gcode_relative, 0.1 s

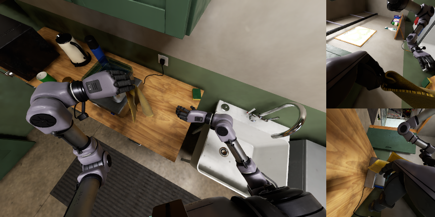R 427 -204 1080, 85 17 -50, -15 99 9, 83, tips 15 -3 124, 25 95 125, 5 96 125, -15 96 122, -38 94 107. L 476 52 1358, 45 -66 -60, 36 75 -55, 0, tips 14 -43 122, 21 -56 126, 5 -55 126, -11 -47 122, -28 -49 110. Base. Camera 216 -14 1712, 37 -9 -92, -24 -97 0

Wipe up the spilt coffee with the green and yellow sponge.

T1 G91 G1 X0.0 Y0.0 Z0.0 A0.0 B0.0 C0.0 S83.8
M100 (base) -12.3 22.2 -3.0
